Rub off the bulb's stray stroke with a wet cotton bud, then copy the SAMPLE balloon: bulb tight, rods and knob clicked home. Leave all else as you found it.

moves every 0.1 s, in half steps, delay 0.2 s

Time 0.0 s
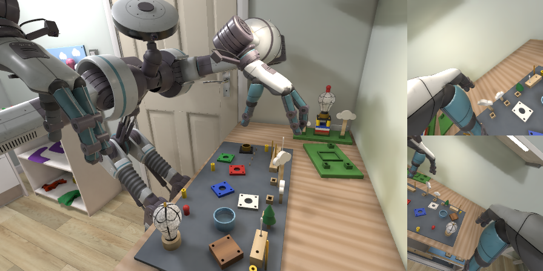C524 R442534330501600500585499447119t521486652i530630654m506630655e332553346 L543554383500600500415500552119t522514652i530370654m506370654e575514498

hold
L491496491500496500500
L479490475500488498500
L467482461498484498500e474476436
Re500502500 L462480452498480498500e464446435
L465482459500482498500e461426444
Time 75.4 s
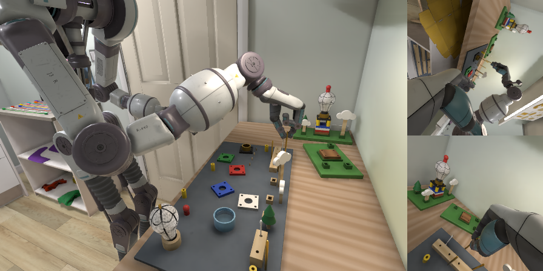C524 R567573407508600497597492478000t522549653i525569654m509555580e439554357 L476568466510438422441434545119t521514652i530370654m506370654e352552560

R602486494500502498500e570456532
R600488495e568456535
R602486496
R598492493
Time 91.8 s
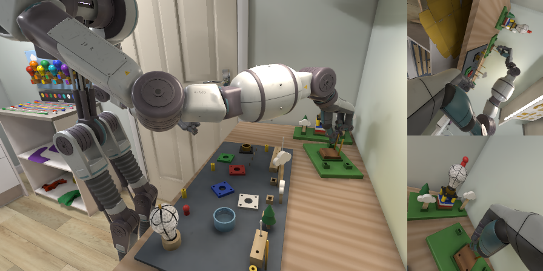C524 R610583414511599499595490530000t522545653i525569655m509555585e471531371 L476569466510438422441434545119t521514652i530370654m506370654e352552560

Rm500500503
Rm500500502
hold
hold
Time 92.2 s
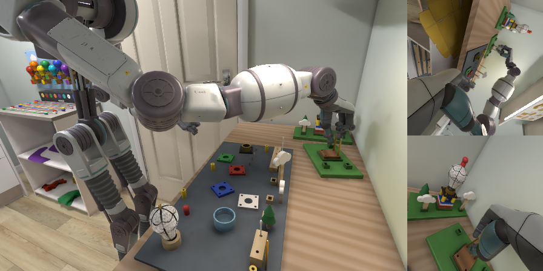C524 R610583414511599499595490530008t522538653i523578655m509555592e471531371 L476569466510438422441434545119t521514652i530370654m506370654e352552560

hold
hold
hold
hold
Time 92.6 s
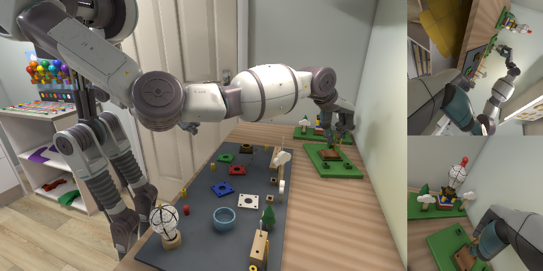C524 R610583414511599499595490530008t522538653i523578655m509555593e471531371 L476569466510438422441434545119t521514652i530370654m506370654e352552560

hold
hold
hold
hold
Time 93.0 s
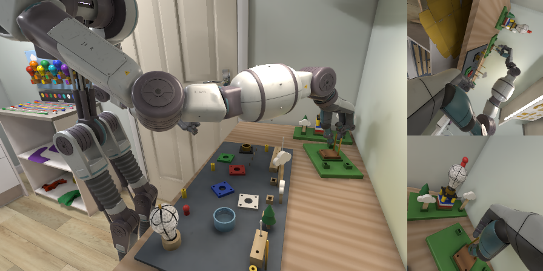C524 R610583414511599499595490530008t522538653i523578655m509555593e471531371 L476569466510438422441434545119t521514652i530370654m506370654e352552560

R500496500
R500476500
R496454497
R477446491
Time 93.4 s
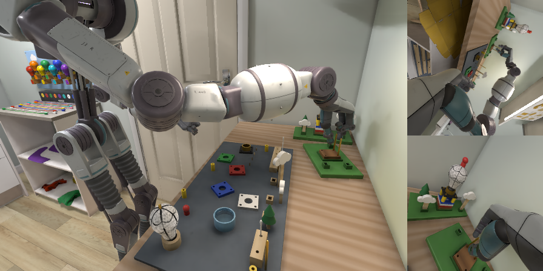C524 R610583414511599499595490530008t522538653i523578655m509555593e471531371 L476569466510438422441434545119t521514652i530370654m506370654e352552560

R452456483500498500500
R423474471502498502500
R406484463502498502500
R398492460502498502500
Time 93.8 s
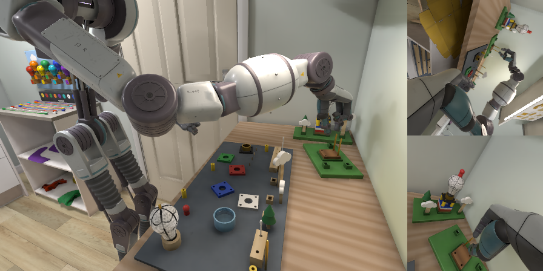C524 R604573412512599499594489531008t522538653i523578655m509555593e468532365 L476569466510438422441433546119t521514652i530370654m506370654e352552560

R396492460504496503500
R396492460503496505500e423520425
R396494462e423514427
R396494462501498504500
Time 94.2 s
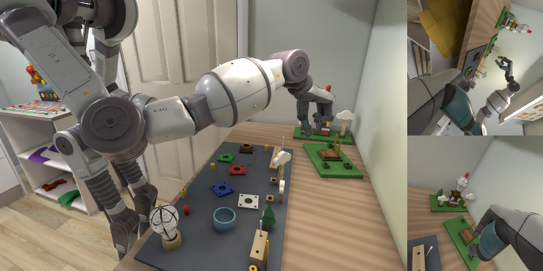C524 R583570404512599500594489532008t522538653i523578655m509555593e453539350 L476569466510438422441434545119t521514652i530370654m506370654e352552560

R400496462503496505500
R417506469
R438520477
R467532487
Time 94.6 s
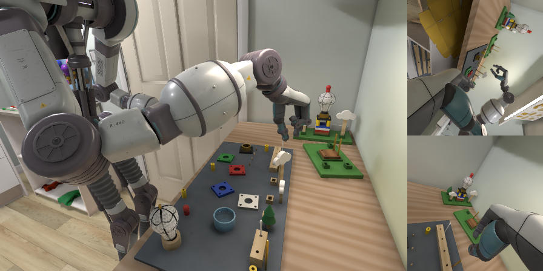C524 R562569396510599502593490534008t522538653i523578655m509555593e436542335 L476568466510438422441434545119t521514652i530370654m506370654e352552560

R489532494
R498522498
R500508500
hold
